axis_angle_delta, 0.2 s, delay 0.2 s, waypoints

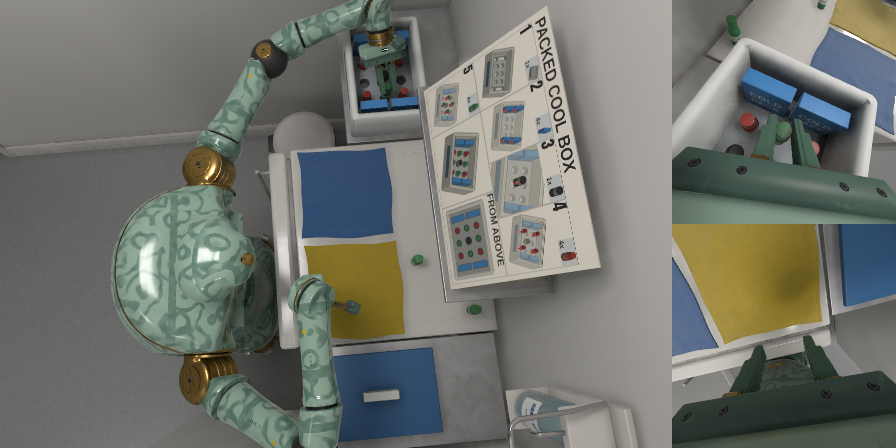R 377 -89 152, 0 0 -100, 0 -100 0, 50. L 593 474 113, 17 -65 -74, -97 -26 0, 19. Base. Camera 423 -138 1277, 1 21 -98, 100 -5 0

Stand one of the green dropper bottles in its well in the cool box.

right position: 0.0 0.0 0.0; rotation: 0.39 -0.91 0.13 0.2
left position: 0.0 0.0 -0.7; rotation: -0.33 -0.50 0.80 0.2; gripper: 0.0
base: 0.0 0.0 0.0
